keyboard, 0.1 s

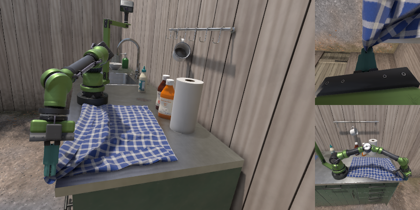R -232 334 399, 6 92 -40, 88 14 46, 2. Camera 385, 3 32 95, 99 -11 0

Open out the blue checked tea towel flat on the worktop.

> a1 f7 s2
